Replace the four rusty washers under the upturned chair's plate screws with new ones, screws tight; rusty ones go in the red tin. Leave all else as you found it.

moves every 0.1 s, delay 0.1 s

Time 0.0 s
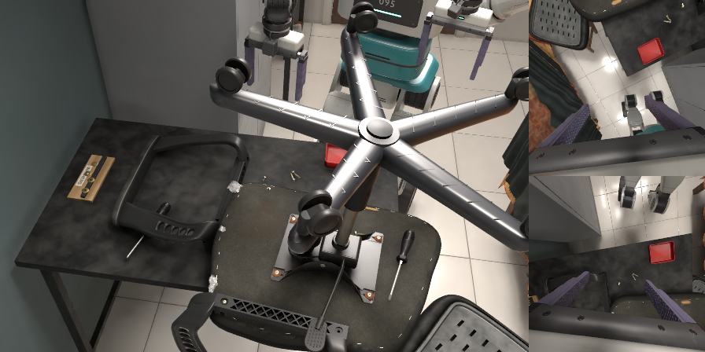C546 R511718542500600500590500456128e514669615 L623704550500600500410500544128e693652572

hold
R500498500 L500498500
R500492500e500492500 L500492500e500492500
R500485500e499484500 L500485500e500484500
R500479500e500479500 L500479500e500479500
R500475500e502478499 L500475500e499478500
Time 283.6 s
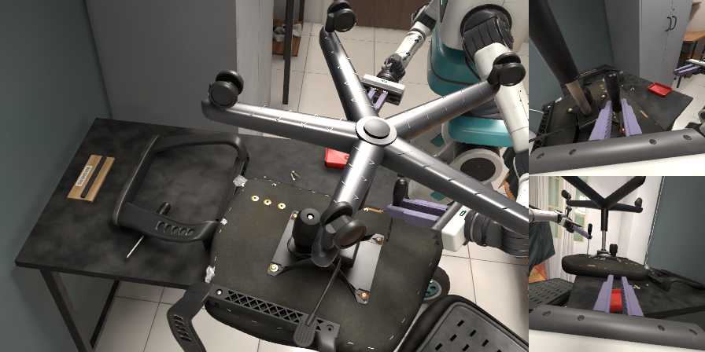C546 R577749554455500411411500545018e645742679 L575722445430540560566502575021e659712469

hold
hold
L497499503
L495498505
L494500505501499500500
L495502504
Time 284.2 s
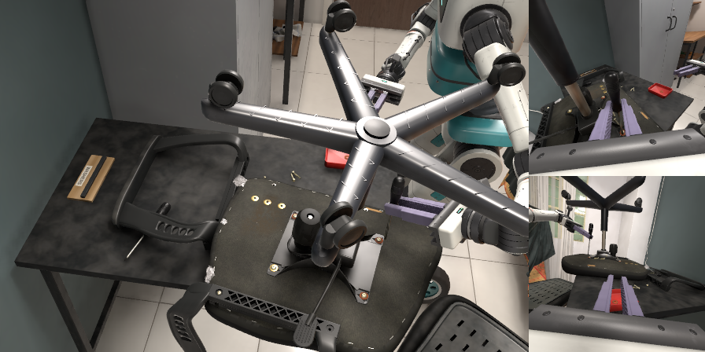C546 R577749554455500411411500545018e645742679 L574721447430540560565501576021e658713469

L496503504
L497503503
L497503503
L497502503
L499503501
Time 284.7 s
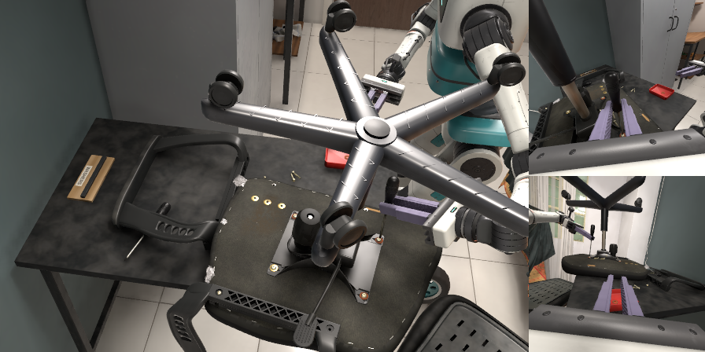C546 R577749554455500411411500545018e645742679 L572723449430540559565501576021e658714470

L501504499
hold
hold
hold
L500504500
L501509499499500499500
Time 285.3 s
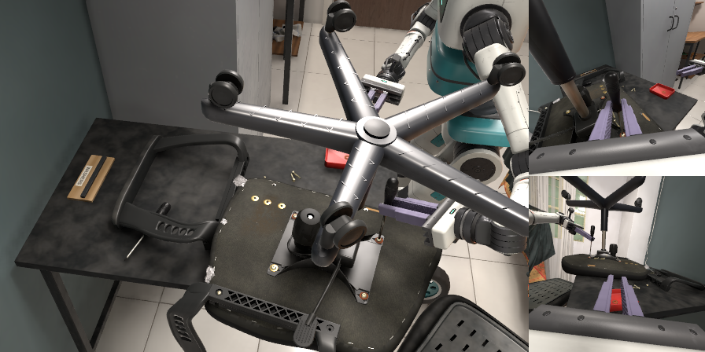C546 R577749554455500411411500545018e645742679 L572724449430539559565501576021e658714470

L500512499499496498500
L499511498499489498500
L500510498499484498500
L500509497500482498500
L500509497500482497500
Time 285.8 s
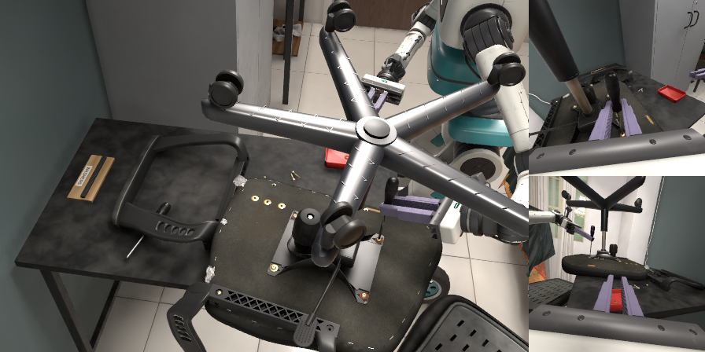C546 R577749554455500411411500545018e645742679 L572724449419539544549502587021e665720478

L499509497500482497500
L500509497500482498500
L500509497501481498500
L500509496501481498500
L500509496501481497500
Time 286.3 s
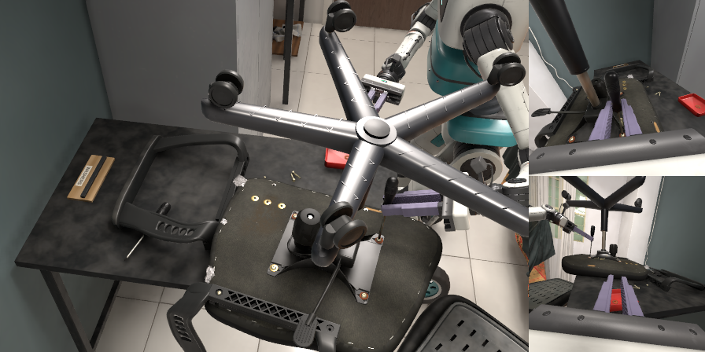C546 R577749554455500411411500545018e645742679 L571724448410539521524502597021e672726489

L500509496501481497500
L501509497501481498500
L501510498501482498500
L501510498501483497500
L501509498502487497500
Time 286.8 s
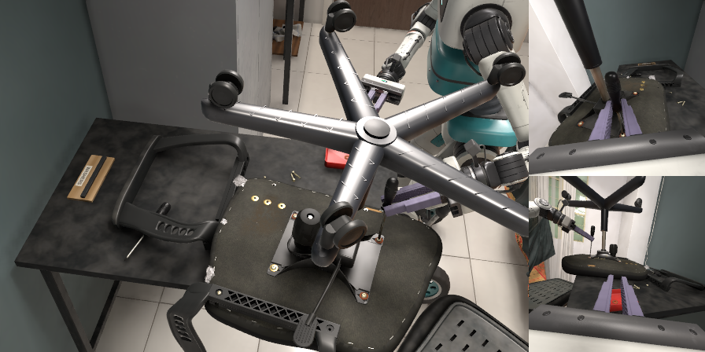C546 R577749554455500411411500545018e645742679 L571724447409538486486503599021e678732506

hold
hold
hold
L500494500501500498500
L500486498
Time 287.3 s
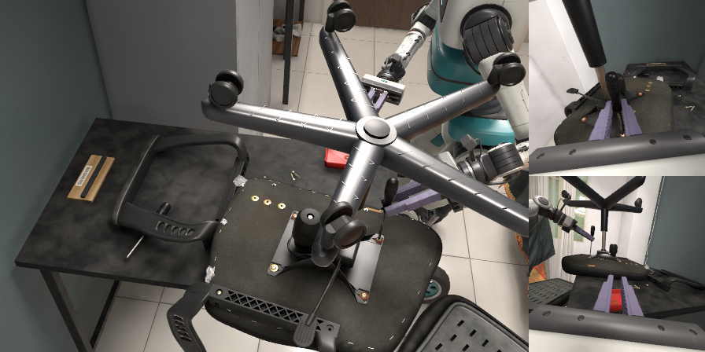C546 R577749554455500411411500545018e645742679 L571724447410539482481502598021e678732508

L498484487500503499500
L496489475500505500500
L492494466500506501500
L490496461499507501500
L490497460499507501500
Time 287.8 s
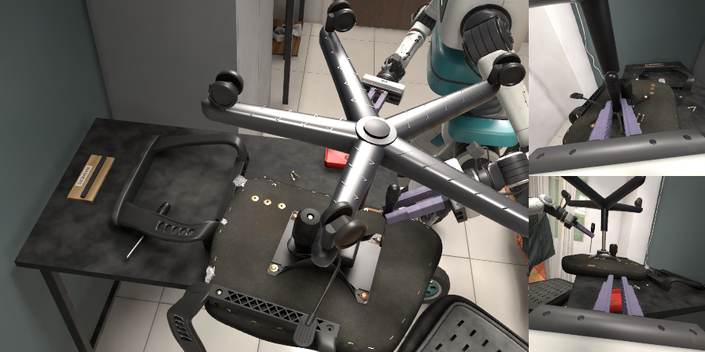C546 R577749554455500411411500545018e645742679 L568718433409540492491501600021e673726490

L490499460499506501500
L490503460499505501500
L491505461500505501500
L493507469500504501500
L495508478500503501500
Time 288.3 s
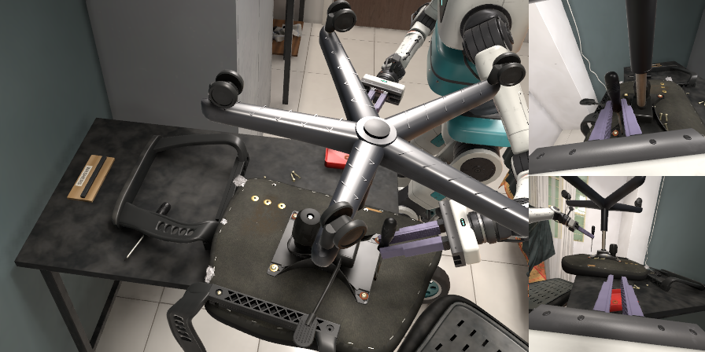C546 R577749554455500411411500545018e645742679 L563719412407538503504502600021e659718474

L497506489
L499502497
hold
hold
hold
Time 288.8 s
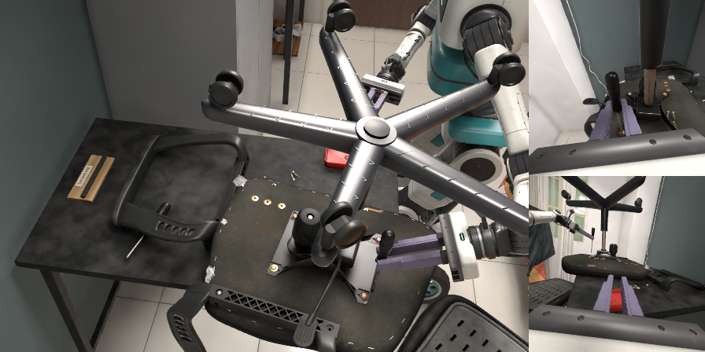C546 R577749554455500411411500545018e645742679 L563721410407537504504502600021e657717472

hold
L497502499501500499500
L494504498501499497500
L493504499
L494502500
L495502500
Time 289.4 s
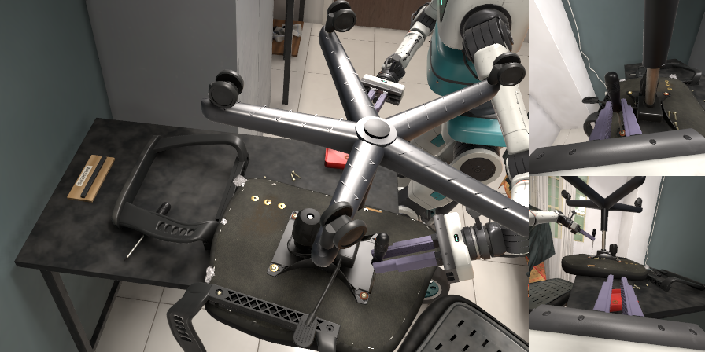C546 R577749554455500411411500545018e645742679 L560722409408540503504500600021e656716471

L495503500
L495503500
L496503500
L499503500
L501503500
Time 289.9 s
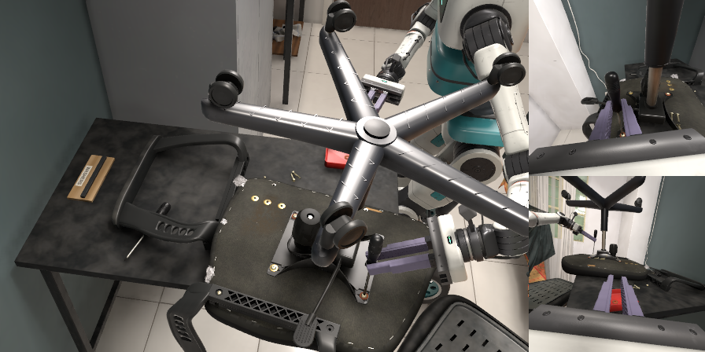C546 R577749554455500411411500545018e645742679 L558724409408540503504501600021e654717471

L501503500
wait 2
L500505500500500499500
L500510500500500497500
L499512500500496497500
L500512499500489497500
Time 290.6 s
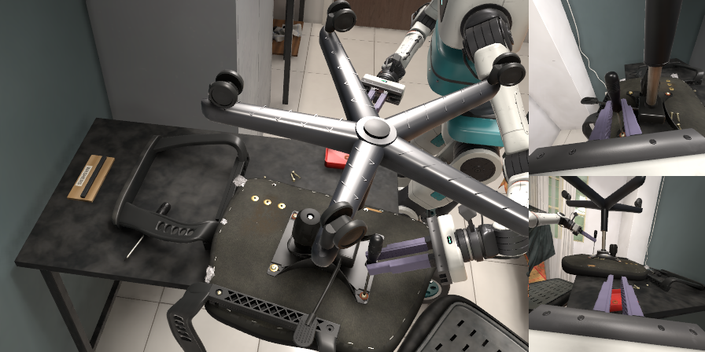C546 R577749554455500411411500545018e645742679 L558724409408540501501501600021e655717471

L501512498501485498500
L501512498501483498500
L501512498502483498500
L501512498502483498500
L501512497502482498500
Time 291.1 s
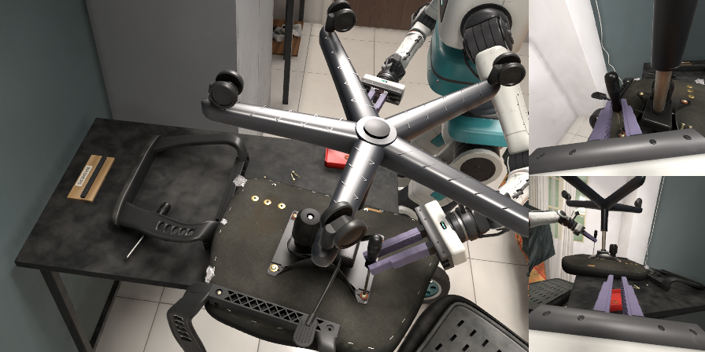C546 R577749554455500411411500545018e645742679 L558724409412540475473502596021e662723480

L501513497503481498500
L502513498503481498500
L502513498503481498500
L502513498503481498500
L501513498503482498500
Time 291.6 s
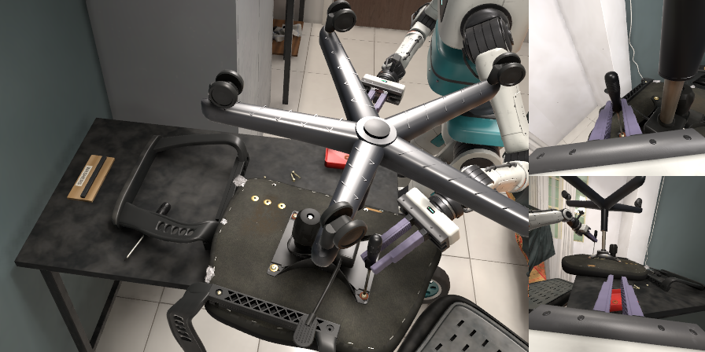C546 R577749554455500411411500545018e645742679 L558724408425539447443502582021e661730487

L501513499503484499500
L502513499504484499500
L501513499504487499500
hold
hold
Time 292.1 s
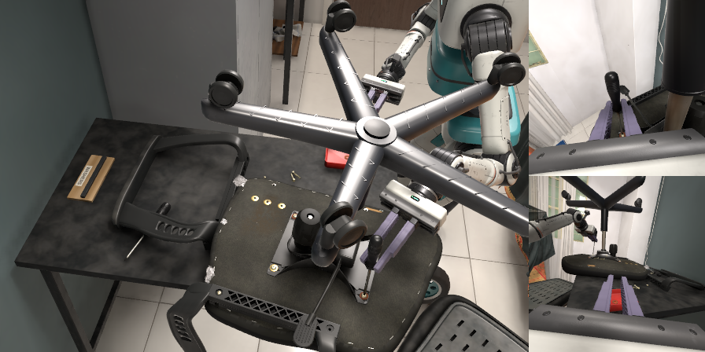C546 R577749554455500411411500545018e645742679 L559724408440539430425502566021e651737492

hold
L500503500
L501494501503500498500
L505493503497500495500
L509495507490500492500
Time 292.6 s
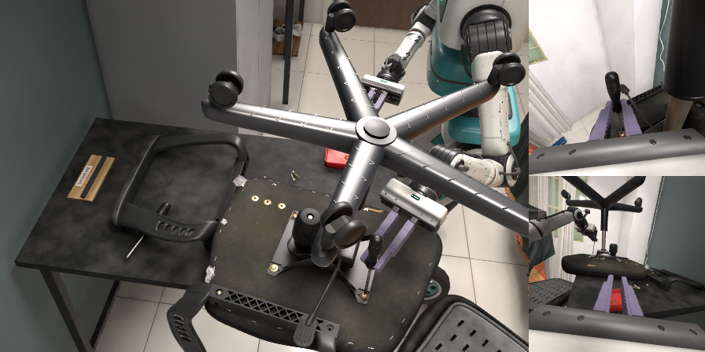C546 R577749554455500411411500545018e645742679 L559722408441541431425505566021e651736490

L511501509486501490500
L511504511485501488500
L511505514485501487500
L510505517485501486500
L508505519486501486500
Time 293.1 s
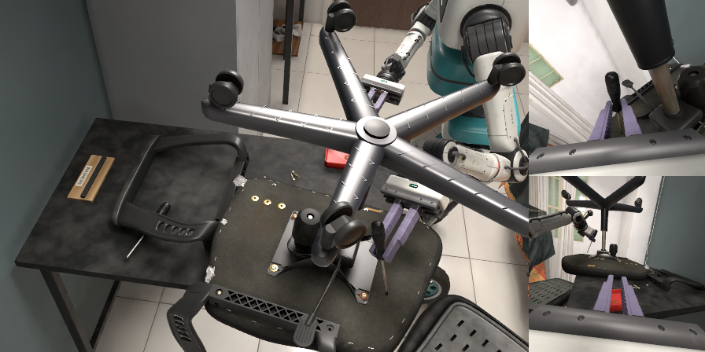C546 R577749554455500411411500545018e645742679 L565724415449534421432540561021e660737497

L506506520487501485500
L504506521487502485500
L502506522488502485500
L500505524489502484500
L497505526489502483500
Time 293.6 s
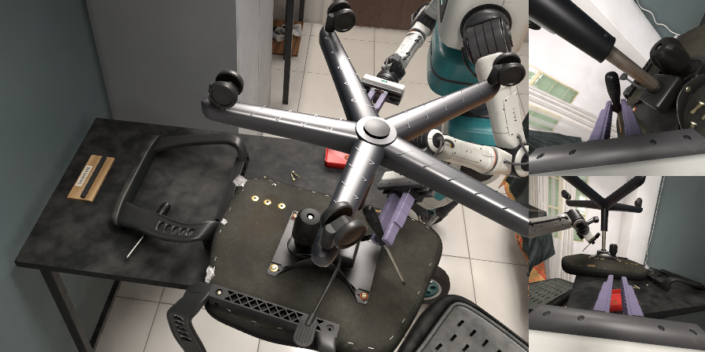C546 R577749554455500411411500545018e645742679 L567727428456528415450571550021e664738502

L494504527489502483500
L492503527490503483500
L489503527491504483500
L486502527492505483500e487500488
L484500526492505483500
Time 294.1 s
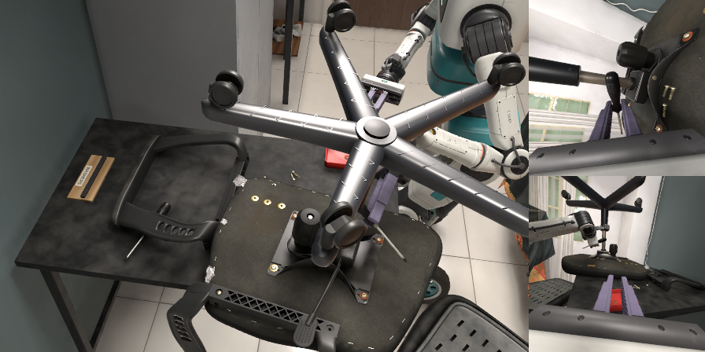C546 R577749554455500411411500545018e645742679 L562729443459526413480591537021e660738500

L483500525493506482500
L481499525493506482500
L479498524494507482500
L477498522495507482500
L476499520495508483500
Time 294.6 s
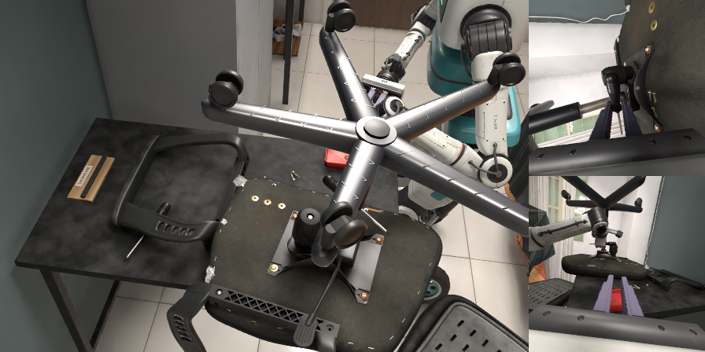C546 R577749554455500411411500545018e645742679 L552728455459529414513596526021e648739495

L475498518495508483500
L475498517496508482500
L474498515496509482500
L474498513497510483500
L474498511498510483500
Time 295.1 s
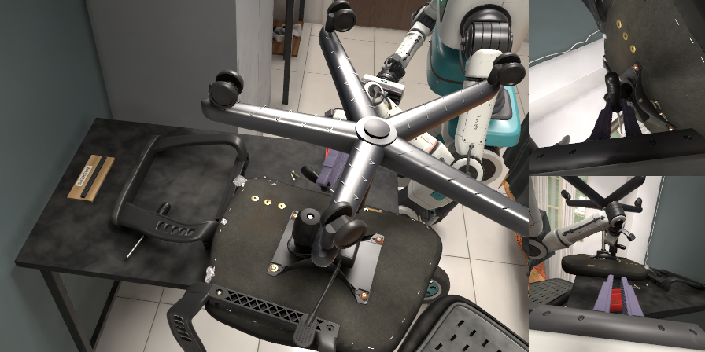C546 R577749554455500411411500545018e645742679 L537727465456538418551585512021e626737490

L474499508498510483500
L474500506498510483500
L475501504499510483500
L476502502500510483500
L476504500501510483500
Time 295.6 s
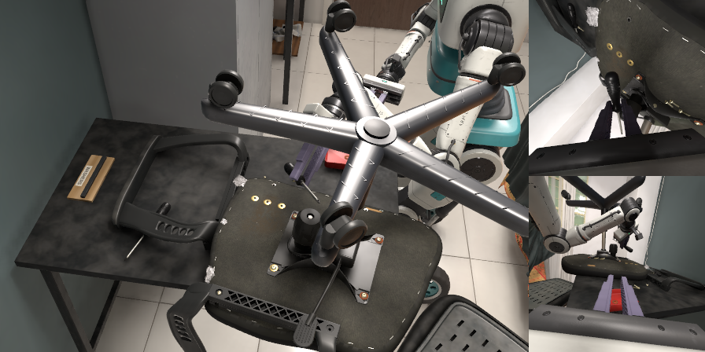C546 R577749554455500411411500545018e645742679 L523728467457551425578563498021e610731488

L476506497501510483500
L478508495502511483500
L479509492503511484500
L480511490504510484500
L482514487505510483500
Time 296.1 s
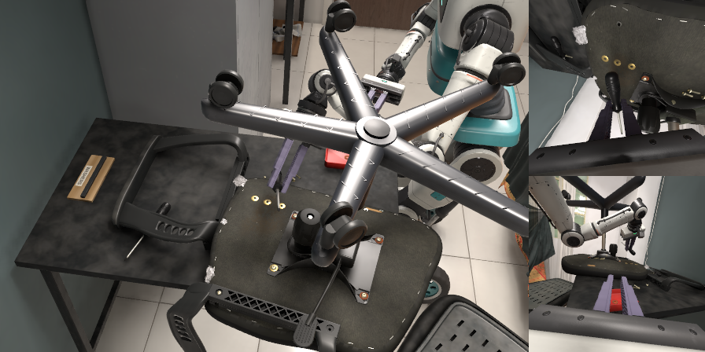C546 R577749554455500411411500545018e645742679 L511733464463568436592535484021e598723486

L484516485507510484500
L486518483508509485500
L487520481508508485500
L489523478509508485500
L491525477510508486500
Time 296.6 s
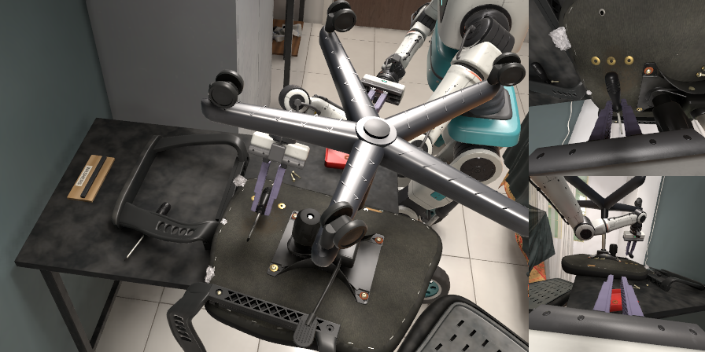C546 R577749554455500411411500545018e645742679 L503742455476584451595511473021e590715485

L494521480509506489500
L497515486506504492500
L499508493503502496500
hold
hold
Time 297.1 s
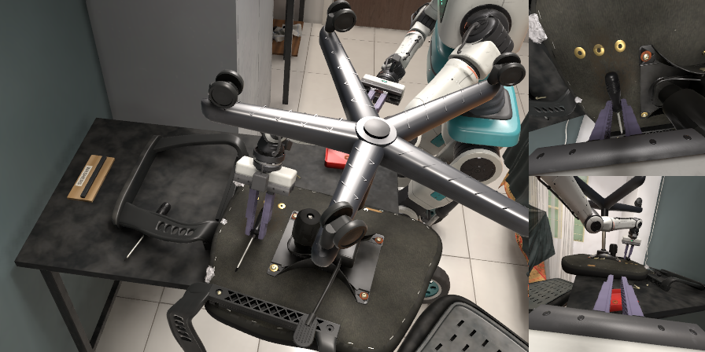C546 R577749554455500411411500545018e645742679 L501751447487592464594500465021e582706486

L500502500
L500504500
L500505501499500500500
L500505501
hold
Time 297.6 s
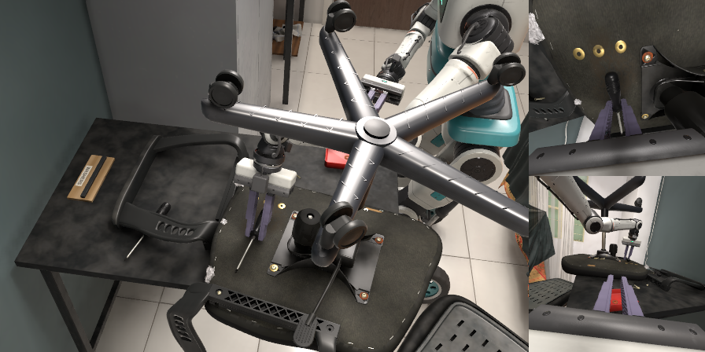C546 R577749554455500411411500545018e645742679 L501753447487592463594500465021e582707486

L500501500
hold
hold
L500500500500500500523
hold
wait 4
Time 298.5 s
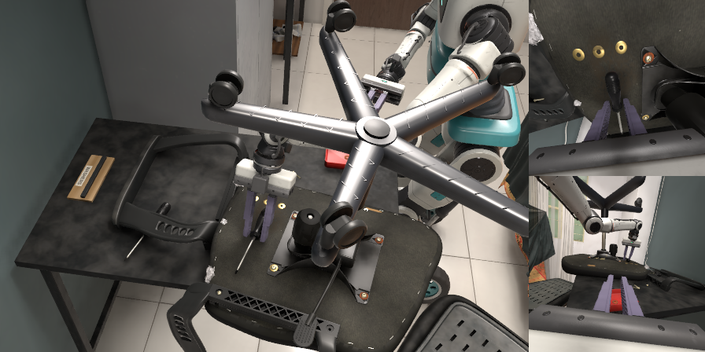C546 R577749554455500411411500545018e645742679 L501753447487592463594500465042e582707486

hold
hold
L500497500
L500492500
L500486500
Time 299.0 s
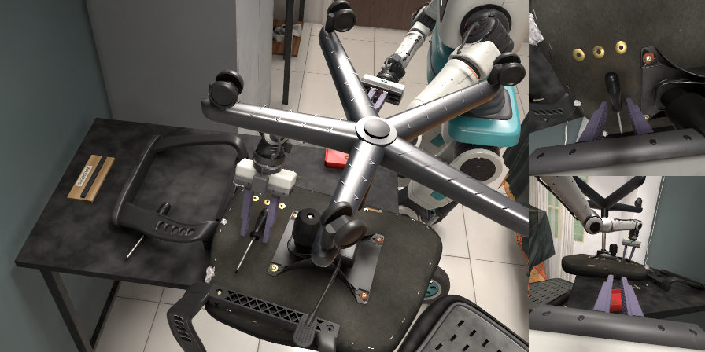C546 R577749554455500411411500545018e645742679 L501752447487592463594500465044e582707486

L500482500
L500484500
hold
hold
hold
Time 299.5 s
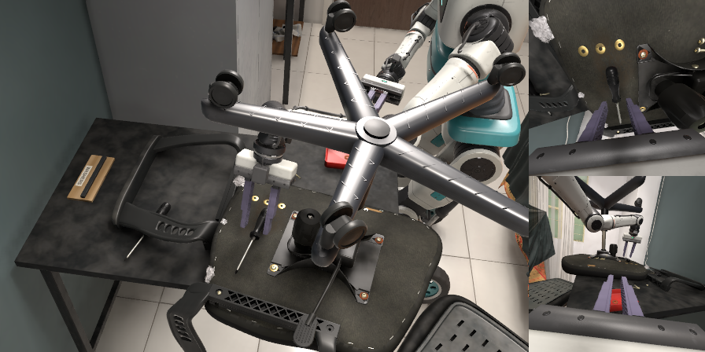C546 R577749554455500411411500545018e645742679 L501746447487592463594500465044e581704486

R500501500 L500499500
R500504500e500504500 Le499503501
R500509500e500509500 Le498506500
R500513500e500514500 Le497508500
R500516500e499516500 Le496509499
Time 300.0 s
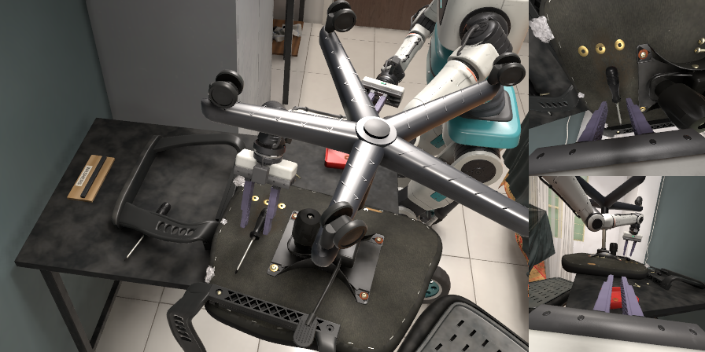C546 R577753554455500411411500545018e645746678 L501746447487592463594500465044e581707486

R500517500e499518501 Le496510499
R500517500e499517501 Le496510500
R500515500e500516500 Le496509500
R500512500e500513500 Le497507500
R500508500e500509500 L500501500
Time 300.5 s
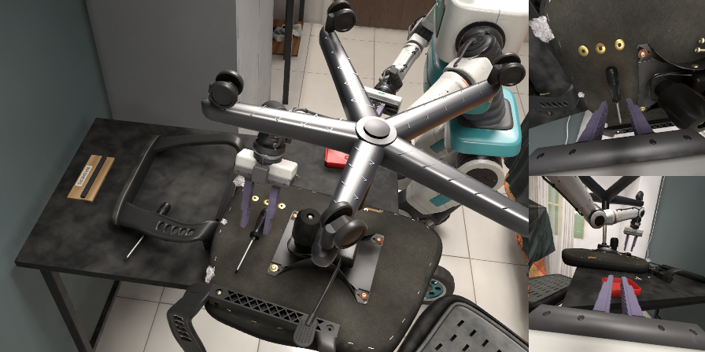C546 R577762554455500411411500545018e645755679 L501746447487592463594500465044e579712485

R500504500e500504500
hold
hold
hold
Le505494491
Le507488485
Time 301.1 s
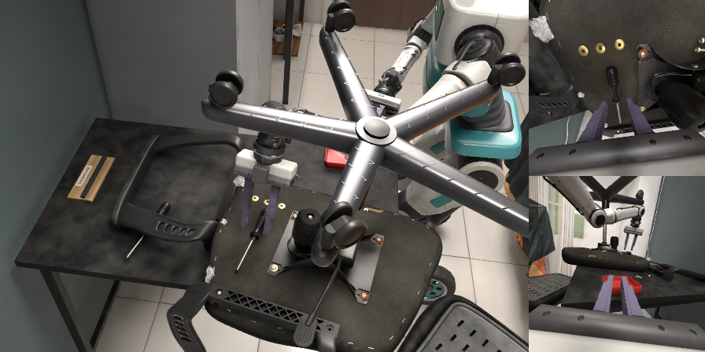C546 R577762554455500411411500545018e645756679 L501746447487592463594500465044e579711484

L500499499e507487486
Le506486487
Le506486488
L500500500e506486489
Le505486490
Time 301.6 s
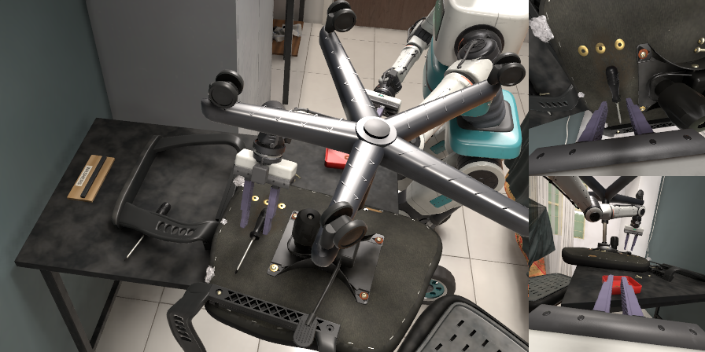C546 R577762554455500411411500545018e645756679 L501746447487592463594500465044e582705478

Le503486492
Le504486493
Le504485493
Le503486494
Le503486495
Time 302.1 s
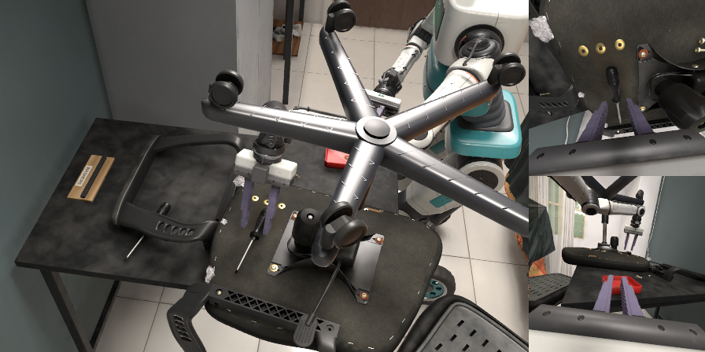C546 R577763554455500411411500545018e645756678 L501746447487592463594500465044e584696473

L500500500e502487496
Le501488497
Le502487497
Le502486497
hold
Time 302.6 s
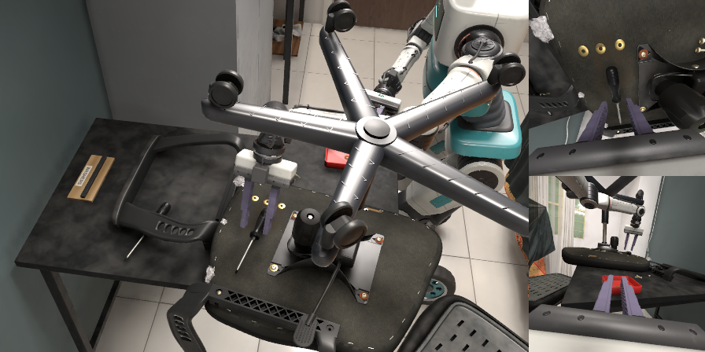C546 R577763554455500411411500545018e645756679 L501746447487592463594500465044e585690472

hold
hold
L510490503499494502473
L520479507497488503500
L528476509497484505500
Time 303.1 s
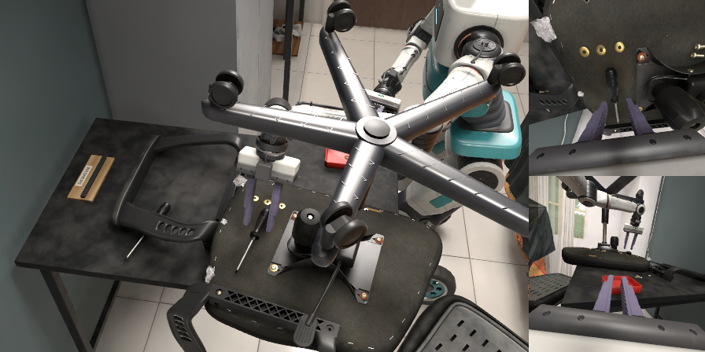C546 R577763554455500411411500545018e645756679 L506741449487591460596502474032e588687469

L532480512498482506500
L534485512499481507500
L534490513500481508500
L534495513501482508500
L533498512502482508500
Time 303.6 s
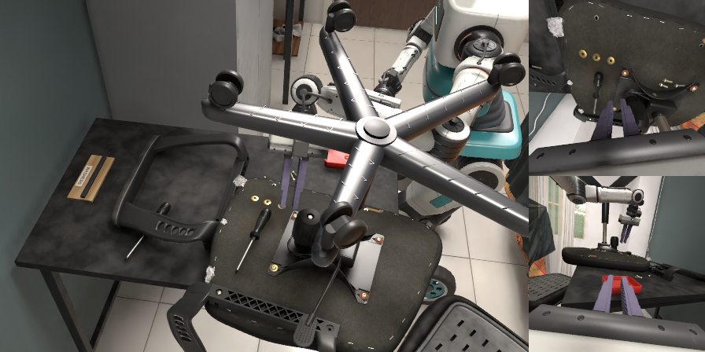C546 R577763554455500411411500545018e645756679 L523734456489588454598516507017e601686461

L532501510503482509500
L532503509504482509500
L531504507504483509500
L529506506505483509500
L528506504506483509500
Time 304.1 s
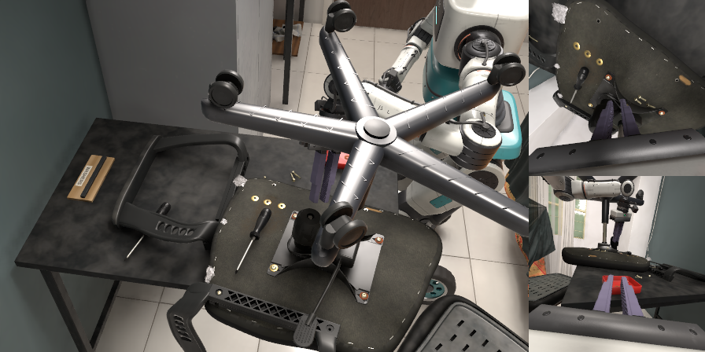C546 R577763554455500411411500545018e645756679 L539735460487589455588531536017e612685457

L527506503507483508500
L525507501507484508500
L524508499507484508500
L523508498508484508500
L522507497509484508500
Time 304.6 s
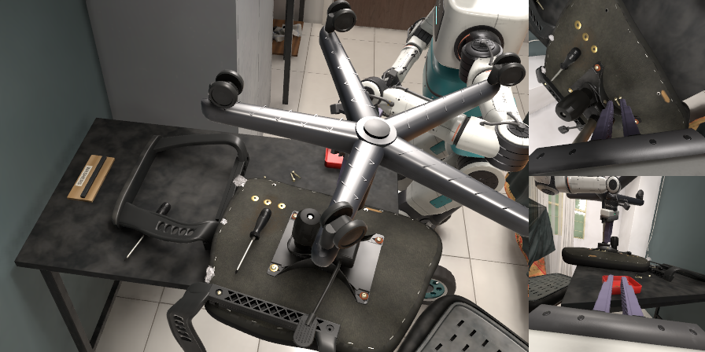C546 R577763554455500411411500545018e645756679 L554739461485592463563538568017e632682453

L520507495509484507500
L519507493509484507500e529501502
L517507492509484507500e529502503
L516507491510484506500e530502503
L515506489510484506500e527503505
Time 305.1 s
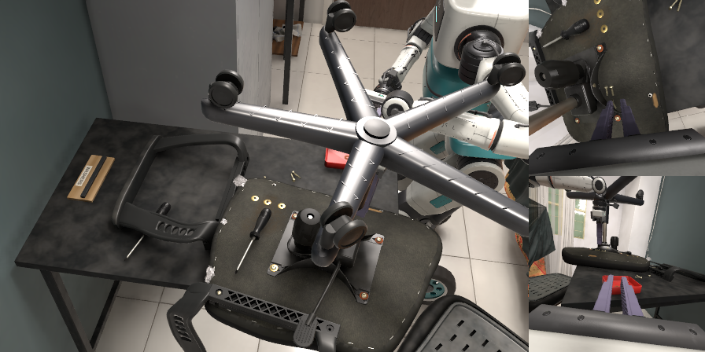C546 R577762554455500411411500545018e645755678 L565743457481595474533531589017e650682455

L514506488510484506500
L513506487510484505500
L511505486510484504500
L510505484510484504500
L509504483511484504500
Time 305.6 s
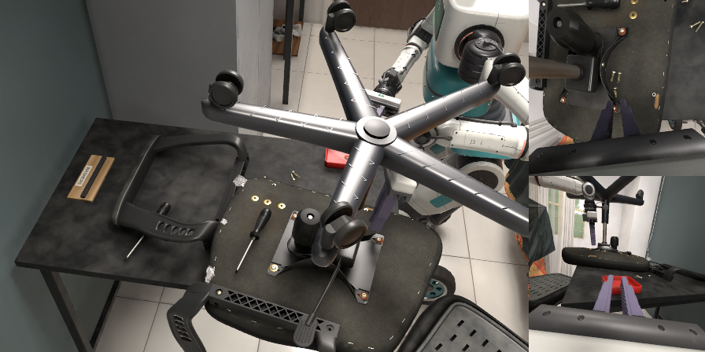C546 R577763554455500411411500545018e645756679 L571746450478597486501514599017e661684458

L507504482511484503500
L505504481510484502500e505507502
L504503481510484501500e500508500
L503502479510483501500
L501502478510483500500
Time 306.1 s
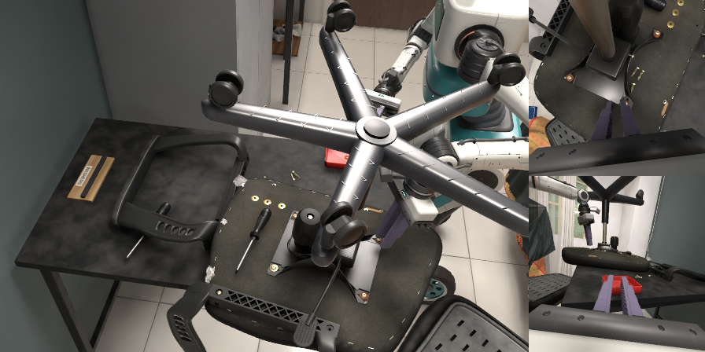C546 R577763554455500411411500545018e645756679 L574748439476597499470493595017e663687459

R500500500 L500502478509483499500
L498502477509483498500
L496501476508483498500
L494501476507482497500
L492501476506482495500
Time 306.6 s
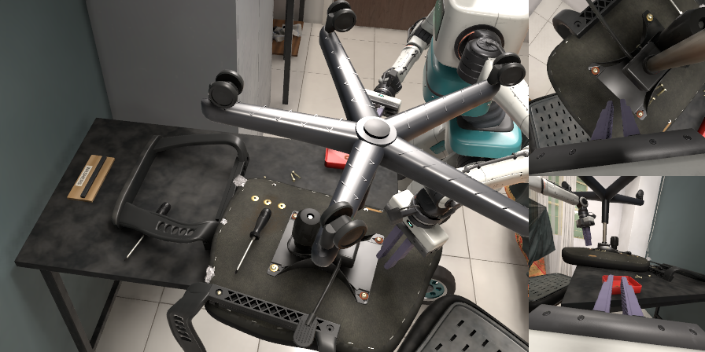C546 R577763554455500411411500545018e645756679 L573749426478597509440480577017e654687456

L490500476504482494500
L488500477503482493500
L487500479501482492500
L485501480499482492500
L484501482497483491500
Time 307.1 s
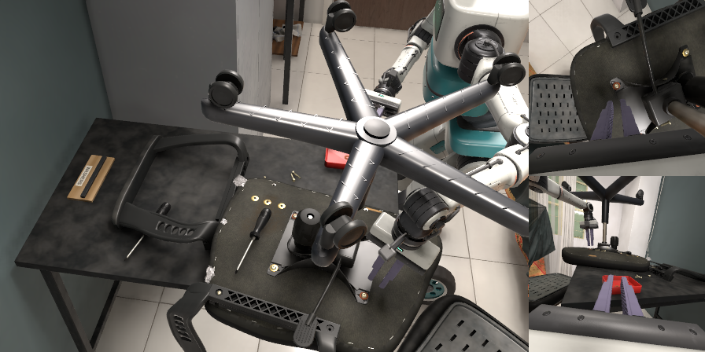C546 R577763554455500411411500545018e645756679 L567749415487599509417484554017e639685453

L484501485495484491500
L486500489495487492500
L491500493496491494500
L495500496497496497500
hold
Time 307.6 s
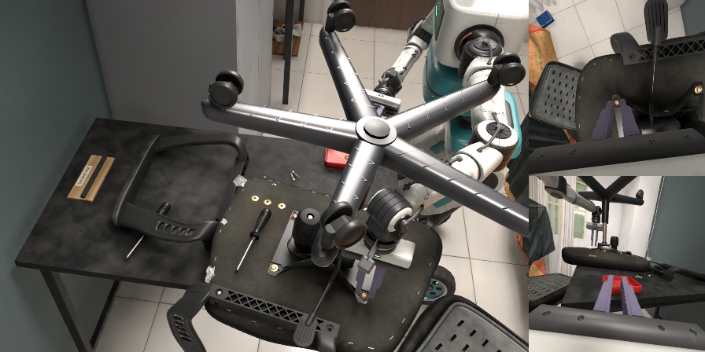C546 R577763554455500411411500545018e645756679 L560749409500600500405500533017e619685455

L500500500
hold
hold
L500503499
L500505498
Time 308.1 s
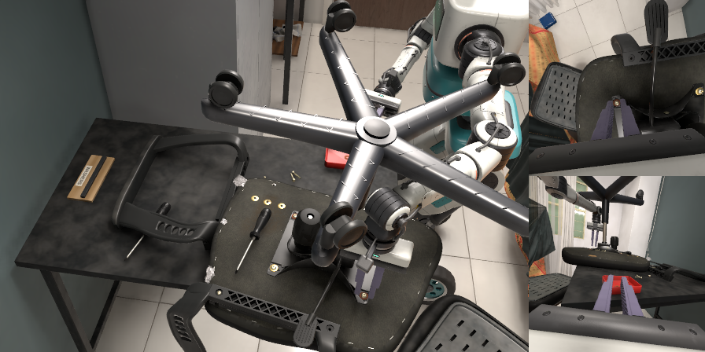C546 R577763554455500411411500545018e645756679 L560750408500600500406500533017e619685455

L500506499
L500506500
L500506500
L500505500
L499504500
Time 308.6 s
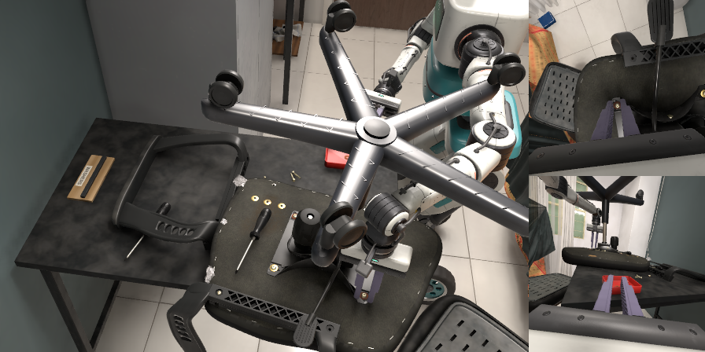C546 R577763554455500411411500545018e645756679 L560753408500600500406500533017e619685455

L500503500
hold
hold
L494501501500500500496
L489501503
L492501507
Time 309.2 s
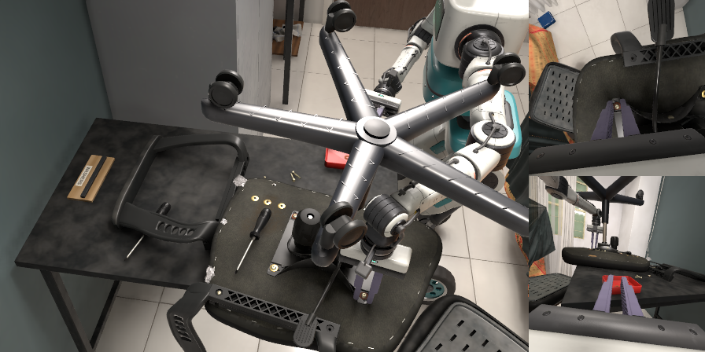C546 R577763554455500411411500545018e645756678 L560753408501600500406501533017e617685455

L495501510
L503501502
L509501491
L508501483
L504501484500499500500
